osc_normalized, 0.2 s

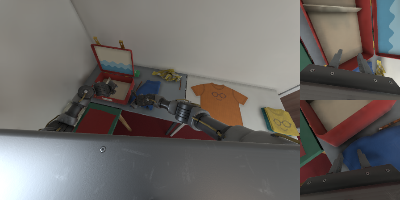R 512 172 29, 33 48 -81, 83 -56 1, 44. L 571 316 134, 58 -1 -81, 67 -56 48, 47. Base. Head 3 61. Camera 116 4 804, 48 3 -88, 5 -100 0

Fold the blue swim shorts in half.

[0.013, -0.001, -0.048, 0.000, 0.000, 0.000, 0.21, 0.000, 0.000, 0.000, 0.000, 0.000, 0.000, 0.15, 0.000, 0.000, 0.000, 0.000, 0.000]
